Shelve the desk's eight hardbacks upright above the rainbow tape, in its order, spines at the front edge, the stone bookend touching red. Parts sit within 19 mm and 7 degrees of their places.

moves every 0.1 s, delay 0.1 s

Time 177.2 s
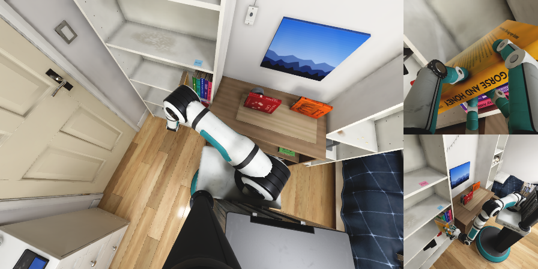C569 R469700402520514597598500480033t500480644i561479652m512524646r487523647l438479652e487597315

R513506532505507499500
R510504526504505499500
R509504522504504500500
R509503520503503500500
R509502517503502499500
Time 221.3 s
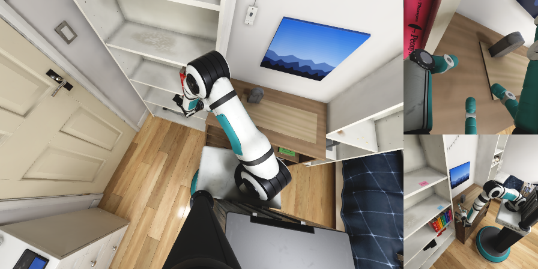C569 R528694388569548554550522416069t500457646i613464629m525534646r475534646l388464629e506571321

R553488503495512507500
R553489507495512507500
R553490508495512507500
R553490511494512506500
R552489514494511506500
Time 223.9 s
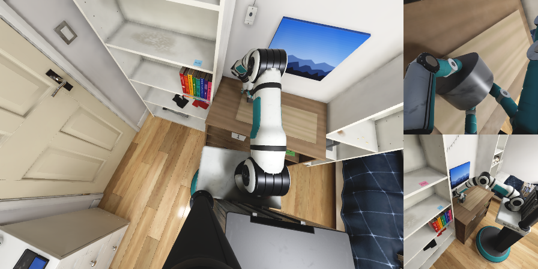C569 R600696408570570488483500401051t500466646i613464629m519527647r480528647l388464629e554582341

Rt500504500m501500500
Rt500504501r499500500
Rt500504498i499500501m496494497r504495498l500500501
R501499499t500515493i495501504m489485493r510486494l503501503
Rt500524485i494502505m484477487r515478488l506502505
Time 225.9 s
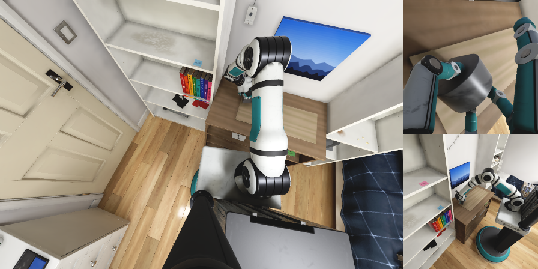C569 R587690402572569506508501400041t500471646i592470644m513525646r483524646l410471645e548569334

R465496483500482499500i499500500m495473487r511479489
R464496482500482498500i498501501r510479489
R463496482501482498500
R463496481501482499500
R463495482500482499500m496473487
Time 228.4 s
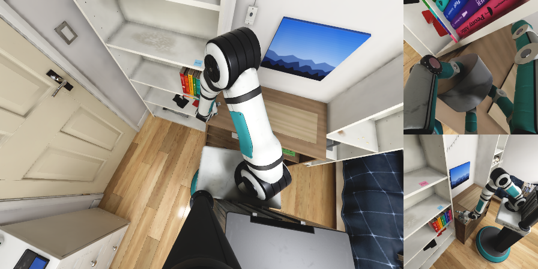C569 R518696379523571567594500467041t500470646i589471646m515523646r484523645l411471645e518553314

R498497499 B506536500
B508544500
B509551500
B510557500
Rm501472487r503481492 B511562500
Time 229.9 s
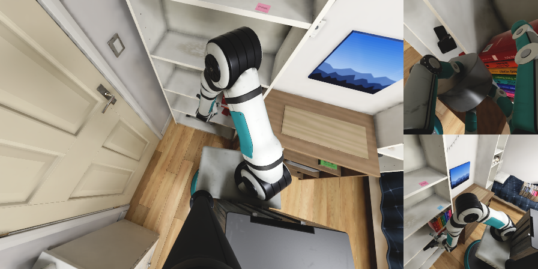C569 R519696379523571567594500467041t500470646i589471646m515523646r484523646l411471645e521553313

R501495497 B502511500
Rm503471487r500482493
hold
hold
hold
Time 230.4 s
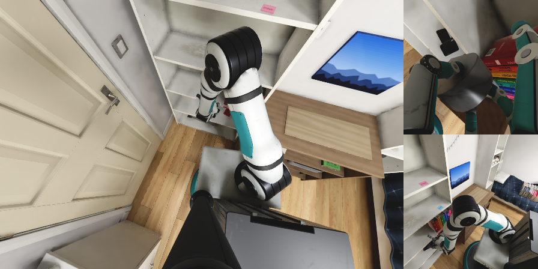C569 R519696379523571567594500467042t500469646i589471646m516522646r484523646l411471645e518553314

R500497500
R504499507
R508501517
R512504529
R514506537m503472487r499481493
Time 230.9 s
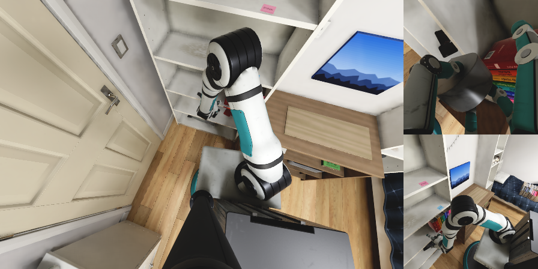C569 R521698385523571567594500467042t500469646i589471646m516522646r484523646l411471645e520555317

R515508539
R514507538
R513504533
R511502528
R510501524
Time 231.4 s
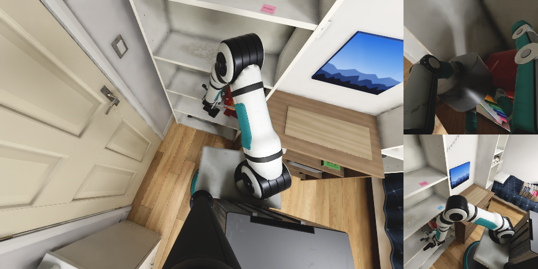C569 R528703405523571566594500467042t500469646i589471646m516522646r484523646l411471645e526563326

R509500523
R509499523
R509500523r498481493
R509500523
R508500522
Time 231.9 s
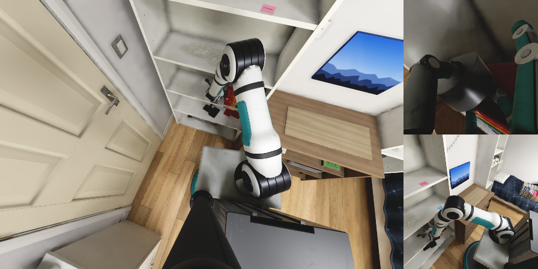C569 R533706418523571566594500467042t500469646i589471646m516522646r483523646l411471645e531569332

R506499517
R504500510
R502501504
R501501500
R501500498
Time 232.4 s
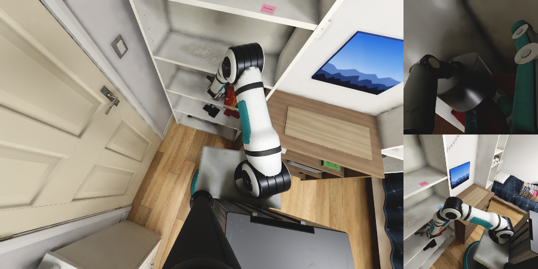C569 R535708426523571567594500467042t500469646i589471646m516522646r484523646l411471645e533575335

hold
Rm503473488r496481493
hold
R501502498t500524487m499480491r501488495
R500501498t500509497m499494498r499495499
Rt500499500m500500501r499500500
R500500498m501500500r498500500
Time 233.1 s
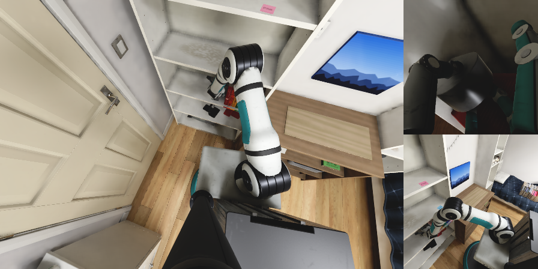C569 R535709426523570567594500467043t500469646i589471646m517523646r485524646l411471645e533575336

Rt500499500r498500500
R500500498m501500499r498500500
R500498496t500497500m502501499r497501500
R498490490t500493500i508497496m505506499r493505500l492497496
R495482484500499500500t500491500i513496492m507510500r491509500l487496492
R491476479500498498500t500495500i518494488m505508500r494507500l487496492
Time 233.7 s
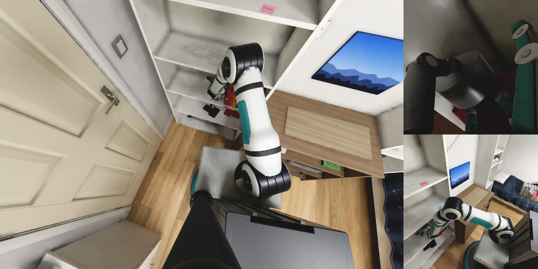C569 R534708424523571567594500467052t500464646i590471645m519526646r481527646l409470645e532573335

R489476479499497497500t500499500i513496491m502504500r498504500l487496491
R485483486497493493500i510497492m500501500l489496491
R483492496496489489500i507498494l492497493
R482497502496487488500i505498496
R483498504496487488500l497499497
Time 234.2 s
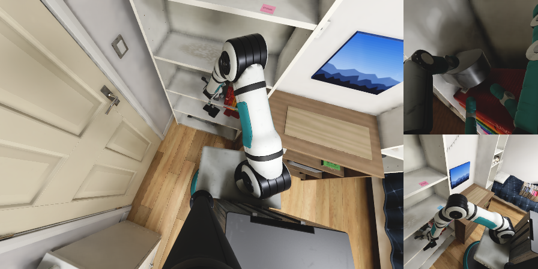C569 R527698417523571567597489478066t500459646i610465632m524534646r476534646l390464632e529565329

R483499504495487487500
R482499504495486487500
R482500506496486487500
R483501506497487487500
R484503507496487487500
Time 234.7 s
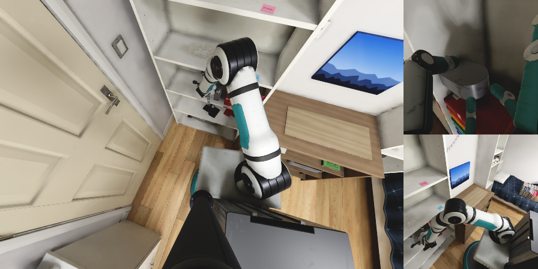C569 R517699420523571567594466504066t500459646i613463629m524534646r476534646l387463629e524567328

R484503508496487487500
R485505509497487487500
R486506510497487487500
R486508511497487486500
R486509512498487486500
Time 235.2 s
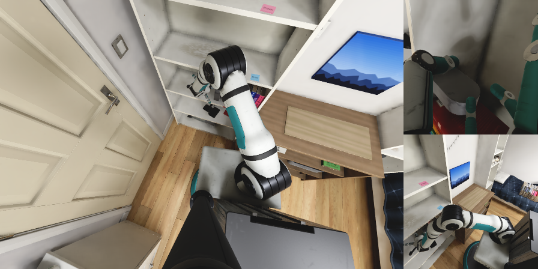C569 R509702425524569568579445528066t500459646i613463629m524534646r476534646l387463629e519574330

R487510513498487486500
R488510513498488486500
R488511513498488486500
R487512514498487487500
R487512514498487487500
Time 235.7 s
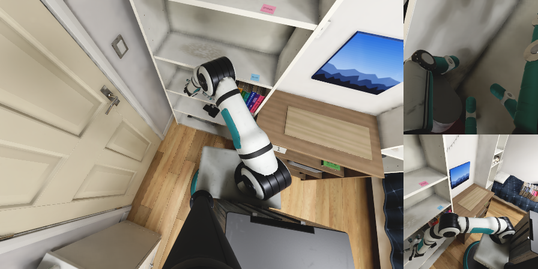C569 R501708433526566571553429546066t500459646i613463629m524534646r476534646l387463629e514585333

R489511514498487486500
R492513515499489488500
R497514516499491490500
R505516517499494493500
R510515516500497497500
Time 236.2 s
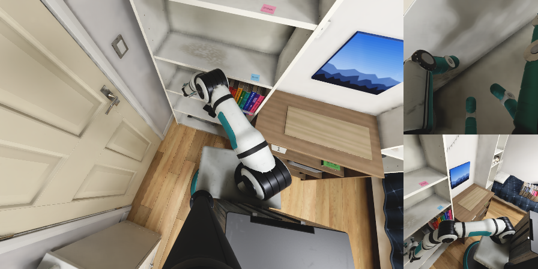C569 R496715441526562574524422558066t500459646i613463629m524534646r476534646l387463629e512599335

R511513513
R509509509
R506504505
hold
hold
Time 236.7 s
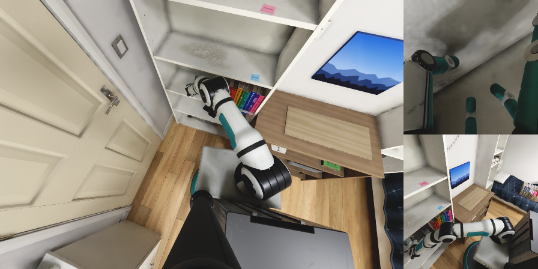C569 R500722448526562574520421558066t500459646i613463629m524534646r476534646l387463629e515609338

hold
R507499496
R513499494
R517498494
R517498494
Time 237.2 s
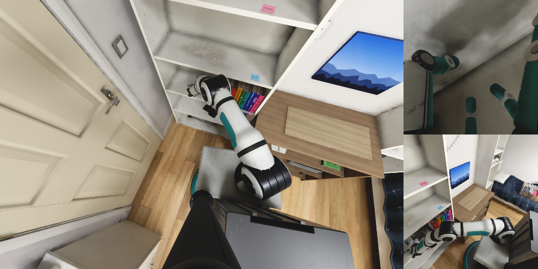C569 R503722447525562575520421558066t500459646i613463629m524534646r476534646l389463630e516607338

R520500493
R522500493l493500495
R522501493l490500492
R521501492l488500491
R518500493l484498487
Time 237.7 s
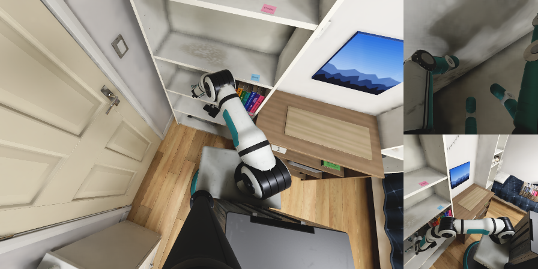C569 R512721444525562575521421558066t500459646i613463629m524534646r476534646l399466639e519602339

R515500493l481497483
R512500494l482497484
R512500494499500499500l481496482
R512500495
R513500495l479496480
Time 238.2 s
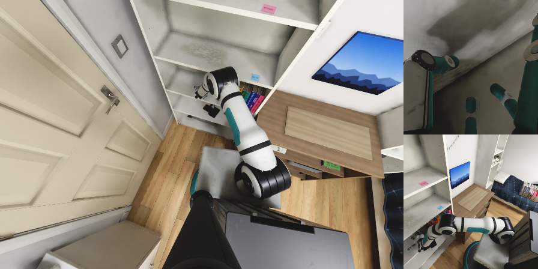C569 R517721442525562575520421558066t500459646i613463629m524534646r476534646l399466639e522599340

Rl477496478
R509501496l475496476
Rl474496475
Rl473496473
Rl472496472
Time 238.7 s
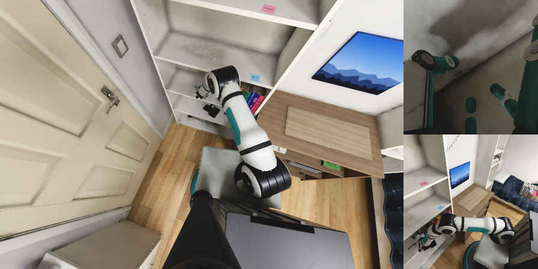C569 R518721442525562575521421558066t500459646i613463629m524534646r476534646l399465638e523598340

R509502496
R511502495l472496471
R513502495l471496470
R514502495l470496468
R513502495l470496467
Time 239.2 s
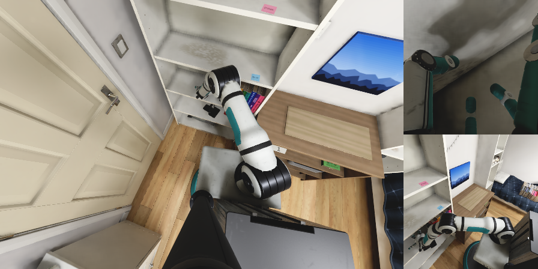C569 R519721441525562574522421558066t500459646i613463629m524534646r476534646l397464637e524598340

Rl469496465
Rl467496462
Rl467496460
Rt500499500m501501500r499501500l467496461
R505501498t500495500m503503500r497503500l467496460
R496499501l467496459
R488494496m502503500l467495458
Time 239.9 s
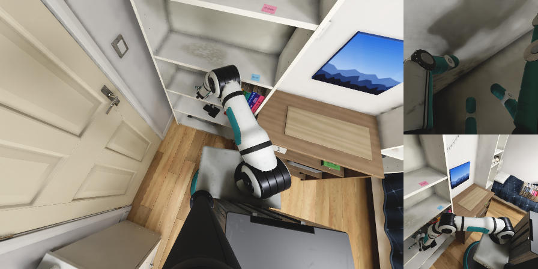C569 R519721441525562575522421558069t500458646i613463629m525535646r475535646l395464635e524598340

R483488486
R482483471l478495466
R482479458l482495471
R485478451l485494472
R488478450l495494491
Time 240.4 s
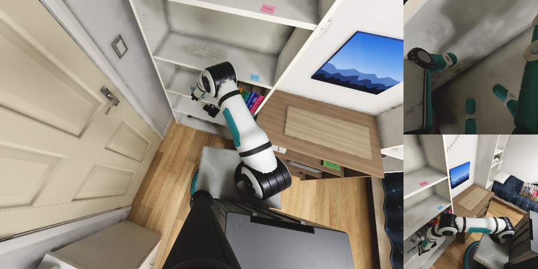C569 R509715432525562575521421558075t500454646i613463629m527537646r473537646l376467618e517590335

R493479449l506496505
R501481448l510497510
R511485448l510499510
R519489449l504499504
R525491450l502500502
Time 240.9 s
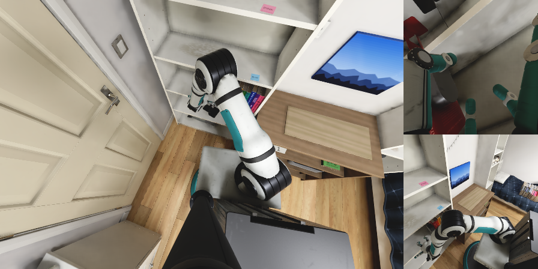C569 R508705405525562574520421559075t500454646i613463629m527537646r473537646l385463627e512571325

R528492451l501500501
R529493454
R528494456
R523495464
R515497475
